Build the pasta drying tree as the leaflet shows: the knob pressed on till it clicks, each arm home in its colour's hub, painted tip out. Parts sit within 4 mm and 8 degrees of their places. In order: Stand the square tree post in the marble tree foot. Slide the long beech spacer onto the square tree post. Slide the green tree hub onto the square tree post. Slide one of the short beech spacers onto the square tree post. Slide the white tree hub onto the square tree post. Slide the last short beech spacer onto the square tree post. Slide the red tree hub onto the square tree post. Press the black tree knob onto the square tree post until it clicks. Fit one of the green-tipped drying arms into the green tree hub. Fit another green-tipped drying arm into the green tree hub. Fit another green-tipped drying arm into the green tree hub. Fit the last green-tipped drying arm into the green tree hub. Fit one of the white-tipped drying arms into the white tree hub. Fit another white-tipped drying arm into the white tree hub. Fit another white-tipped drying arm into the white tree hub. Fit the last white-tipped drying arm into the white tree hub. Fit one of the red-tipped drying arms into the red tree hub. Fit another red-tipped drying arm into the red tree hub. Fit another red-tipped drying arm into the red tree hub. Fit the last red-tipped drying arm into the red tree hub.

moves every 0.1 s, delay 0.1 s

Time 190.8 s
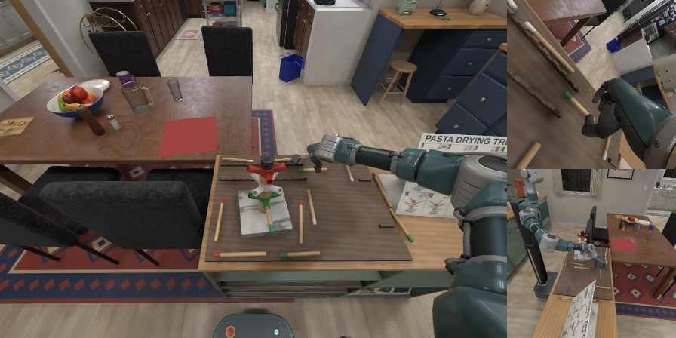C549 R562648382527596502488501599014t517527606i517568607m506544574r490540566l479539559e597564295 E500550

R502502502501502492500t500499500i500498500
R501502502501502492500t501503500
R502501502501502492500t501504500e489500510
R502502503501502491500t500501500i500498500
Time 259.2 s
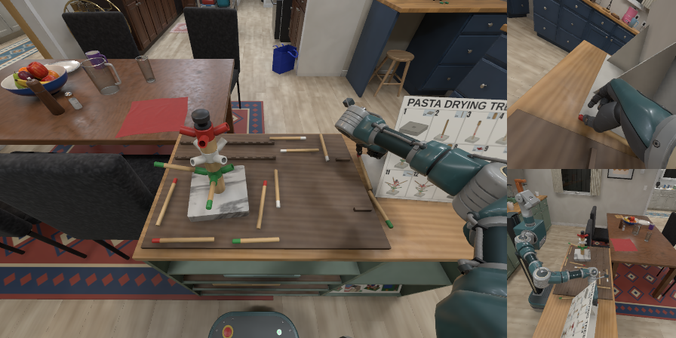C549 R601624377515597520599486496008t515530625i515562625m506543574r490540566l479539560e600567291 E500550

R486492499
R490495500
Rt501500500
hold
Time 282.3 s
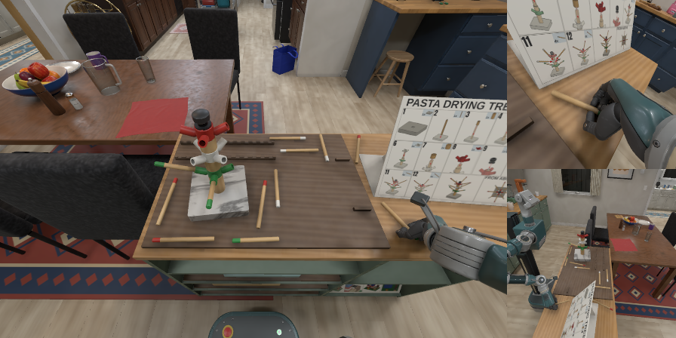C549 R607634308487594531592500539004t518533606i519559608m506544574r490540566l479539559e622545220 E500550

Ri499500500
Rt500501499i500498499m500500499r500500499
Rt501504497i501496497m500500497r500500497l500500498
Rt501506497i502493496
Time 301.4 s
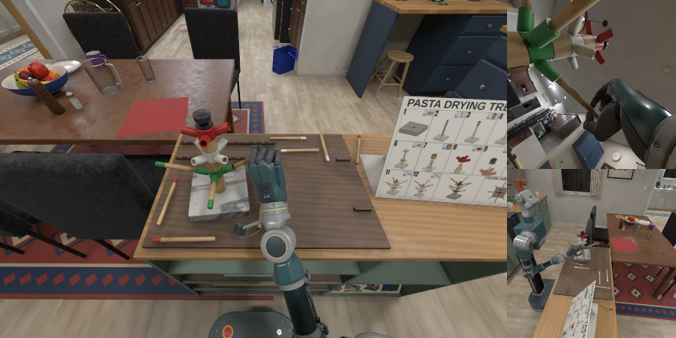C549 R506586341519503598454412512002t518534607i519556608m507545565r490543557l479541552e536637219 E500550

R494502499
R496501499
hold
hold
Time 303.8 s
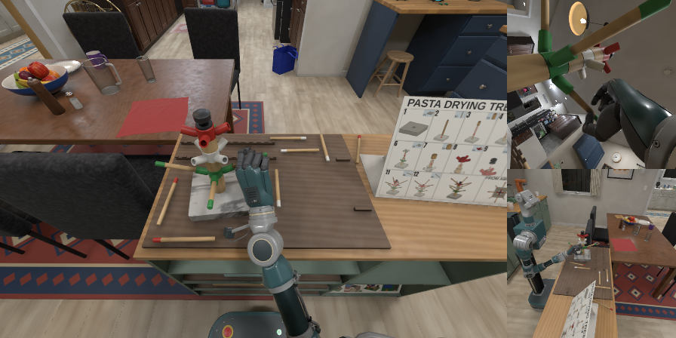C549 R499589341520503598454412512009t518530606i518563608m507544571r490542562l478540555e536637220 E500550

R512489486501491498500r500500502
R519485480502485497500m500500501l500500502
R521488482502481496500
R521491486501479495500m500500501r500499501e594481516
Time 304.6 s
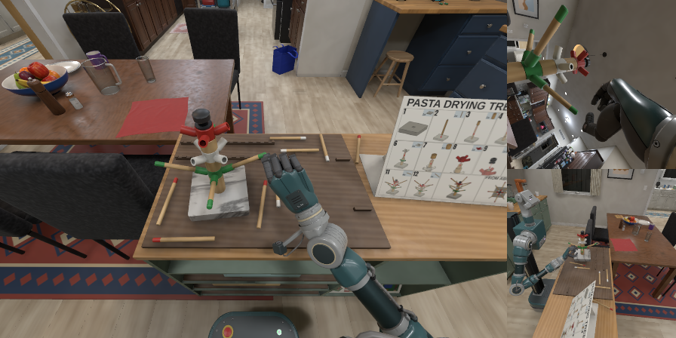C549 R511584332477503597444418489008t518530606i518564608m506543574r490540566l479539559e586624227 E500550

R517509504495477487500e572408540
R517512506492475483500e554407538
R515515507490477480500e535421531
R512517507488479479500e519442525
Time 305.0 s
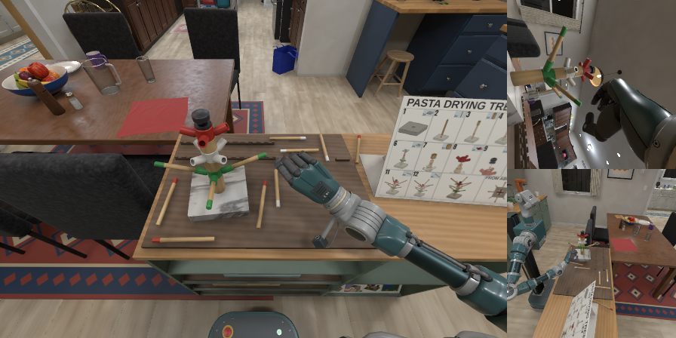C549 R517590333450517585435429475008t518530606i518564608m506543574r490540566l479539559e615590242 E500550

R508517506486483478500e509461520
R505517505485487477500e504472518
R502518505484492477500e501478519
R499518505484495476500e499482522
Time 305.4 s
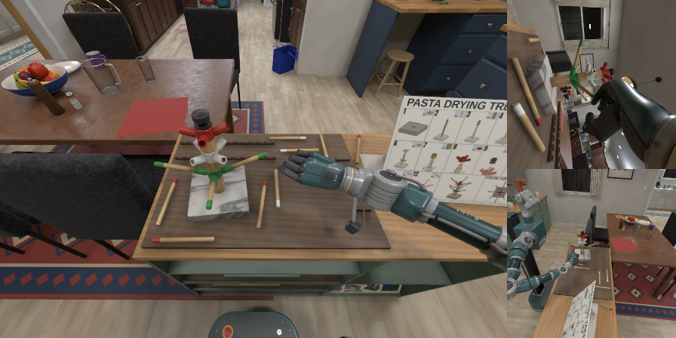C549 R520598335443547567421445471008t518530606i518564608m506543574r490540566l479539559e620573251 E500550

R497518505484498476500
R496519504484502476500
R496521504484506476500
R494524504484509476500
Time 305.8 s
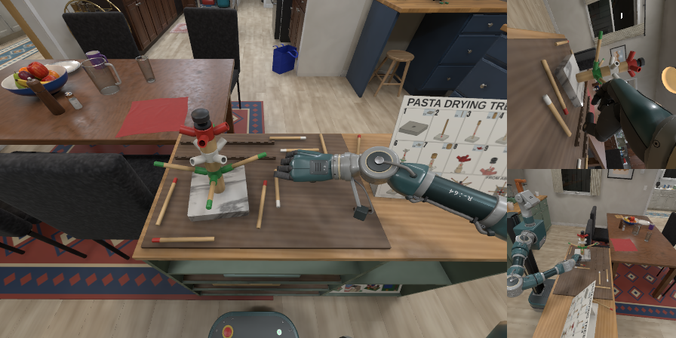C549 R520607337462576553408468480008t518530606i518564608m506543574r490540566l479539559e619565261 E500550

R493528505484512476500
R492530505486513479500
R491530503490511485500
R492522500494507491500
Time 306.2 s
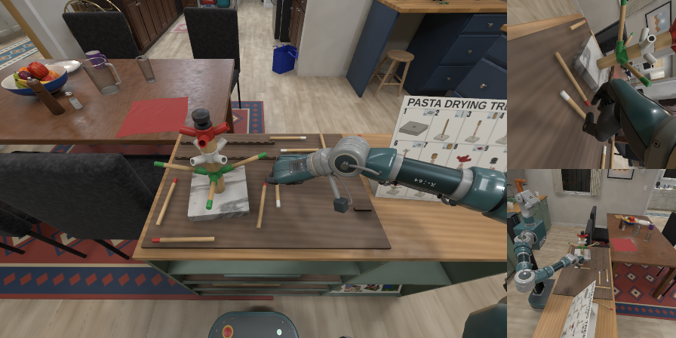C549 R519619338494592538400495498008t518530606i518564608m506543574r490540566l479539559e613560275 E500550

R496511499497504496500
hold
hold
hold
R497508498
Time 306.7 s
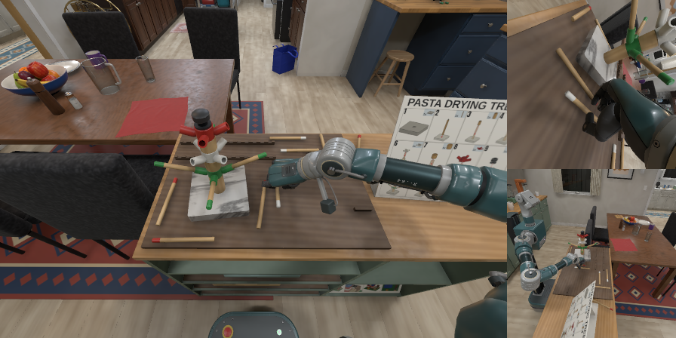C549 R518623338501594535400500503008t518530606i518564608m506543574r490540566l479539559e610561281 E500550

R497516498500499501500
R497518498
R499513499
R499507499
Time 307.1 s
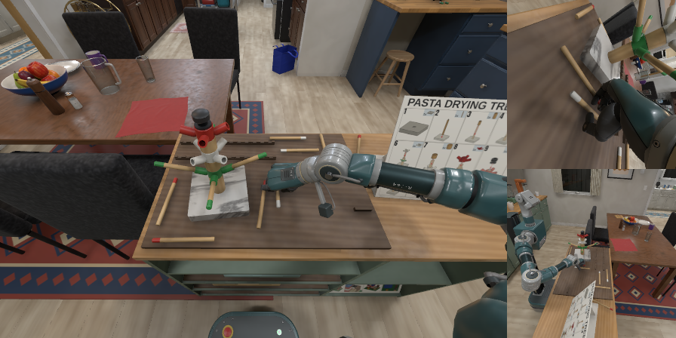C549 R517628338500594534400499502008t518530606i518564608m506543574r490540566l479539559e609563281 E500550

hold
hold
hold
Rt500505500i501495500
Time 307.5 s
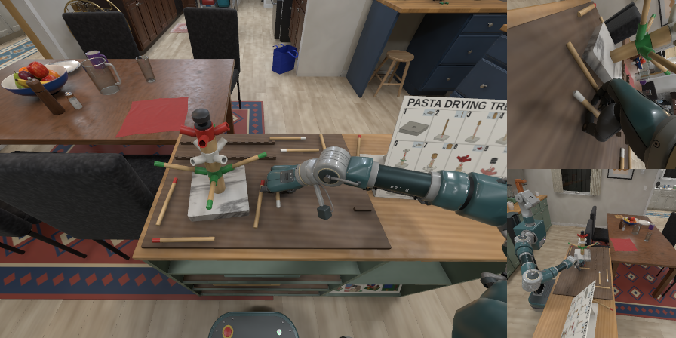C549 R517629338500594535400499502008t518530606i518563608m506543574r490540566l479539559e609564281 E500550

hold
hold
Rt500502500i500495500
Rt500499500i500495500
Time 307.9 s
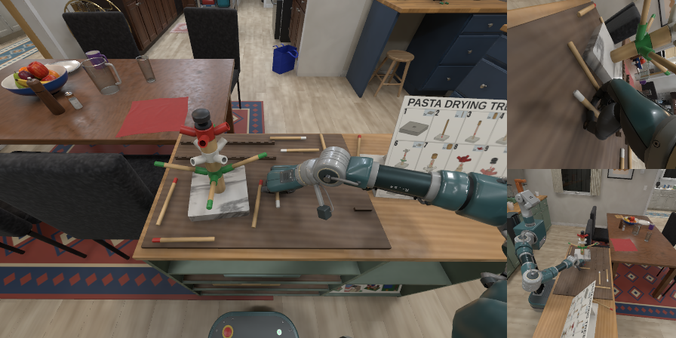C549 R517629338499594535400499502002t518535607i518560608m506544574r490540566l479539559e609564281 E500550

Rt500499499i500498499
Rt501503497i501496497m500500497r500500497l500500498
Rt501506496i501495496l501500497
Rm500500497r500500497
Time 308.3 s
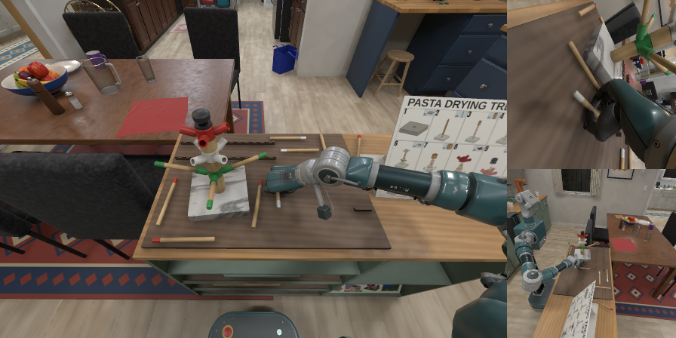C549 R517630338500594535400499502002t518534606i518558607m506544573r490540565l479539559e609564281 E500550

Rt500506498i501494498m500500497r500500497l501501497
Rm500500497r500500497
Rm500500497r500500497l500500498
Rt500507497i501493497m500500497r500500497l500500498
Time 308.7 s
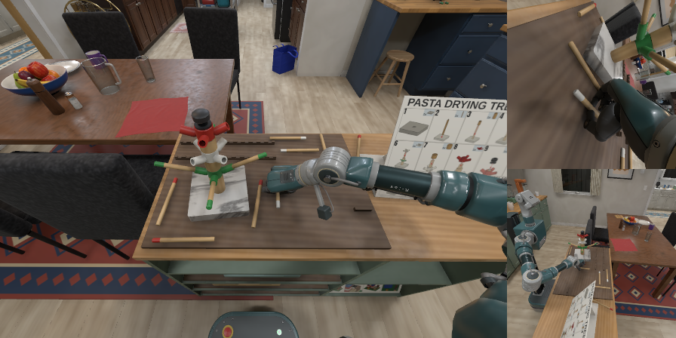C549 R517630338500594535400499502001t518535605i519558607m506544569r490540561l479540555e609564281 E500550

R499500499
R499494499m500500497r500501497l500501498
R500485498
R503473492t500506497i501494497m500500497l500501498
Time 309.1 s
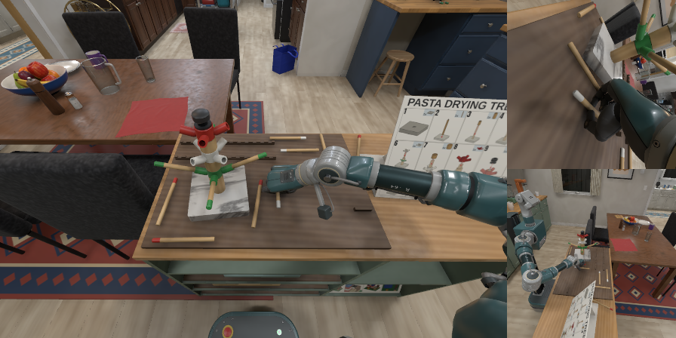C549 R517628338500594534400499502000t518535606i518557607m506544565r491541558l479541553e609564281 E500550

R508464483500499499500t501503499i501496499m500501498r499501499e513483483
R516459470494496498500t500502499i500497499m500501499r499502499e517477476
R523458461487492497500i501496498m500501501r499501500
R523458457481487498500t500504498m500500501r500501500
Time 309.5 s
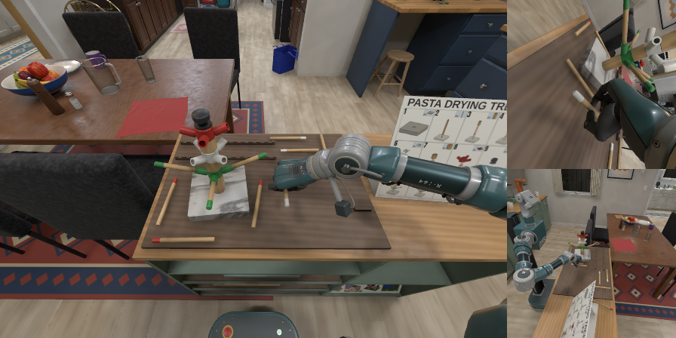C549 R522614330500595530400501499001t518535606i518557608m506545563r490542556l478541551e614558275 E500550

R518457457478483500500t501505498i501495497
R503455464479479503500t501506497i501494497m500500499
R487452473480476505500t501507497r500501499
R469454486482474507500i501493496
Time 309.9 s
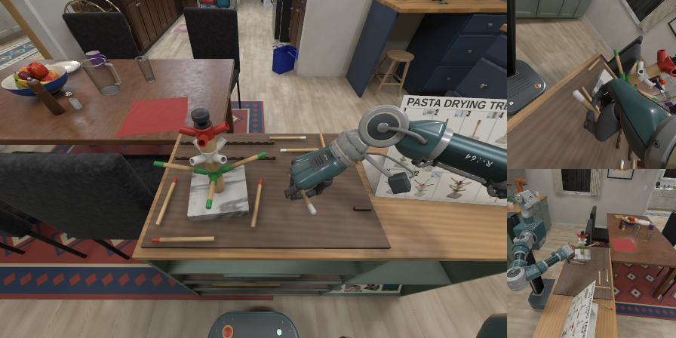C549 R527597313495600504403496476001t518535606i519557608m506545564r490543557l478541551e616552270 E500550

R457457497484474508500
R449460503486476509500t501508497i502492496
R447462504489479509500
R453468504493484507500
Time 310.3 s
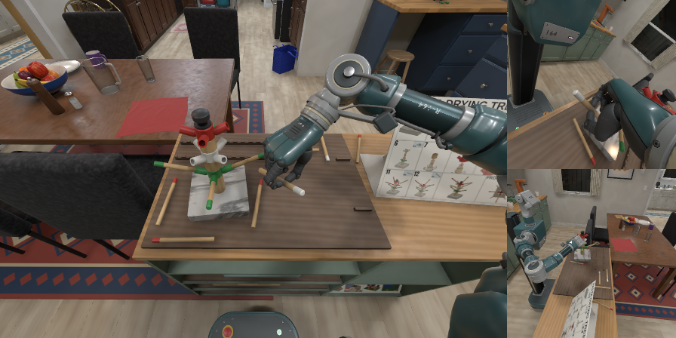C549 R510580311487597480418478447001t518535606i519557608m506545563r490543556l478541551e604550289 E500550

R462476504496490504500
R477486502498496502500
R490495500499499501500t500505498i500494497
Rt500503499i500496498
